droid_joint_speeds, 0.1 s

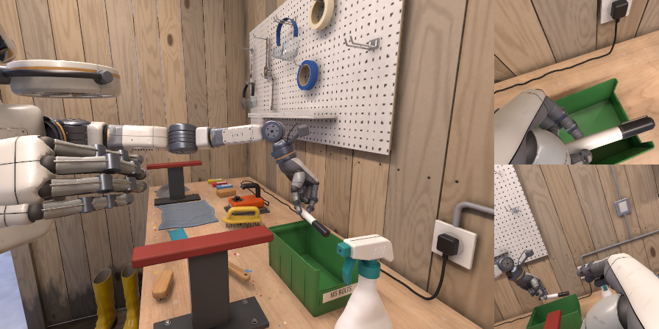R joints 37 32 -11 112 -91 61 -148, 450 -32 1267, -12 91 -41, 89 27 35, 96, tips 15 -12 123, 21 106 124, 4 106 125, -13 107 122, -28 104 102. L joints 82 45 -66 36 -104 70 -133, 604 403 1095, 7 -49 -87, -63 -70 34, 4, tips 16 -34 124, 15 -61 125, 7 -45 63, -10 -43 56, -22 -42 51. Torso joints 691. Camera 745 -219 1342, -42 88 -20, 90 43 -2

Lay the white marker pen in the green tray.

[0.04, 0.00, 0.00, 0.00, 0.00, 0.01, 0.03, 0.00, 0.000, 0.000, 0.000, 0.000, 0.000, 0.000, 0.000, 0.000, 0.000, 0.000, 0.000, 0.000, 0.000, 0.000, 0.000, 0.08, 0.01, -0.16, -0.01, 0.11, -0.01, 0.01, 1.00, 0.000, 0.000, 0.000, 0.000, 0.000, 0.000, 0.000, 0.000, 0.000, 0.000, 0.000, 0.000, 0.000, 0.000, 0.000, -0.033]
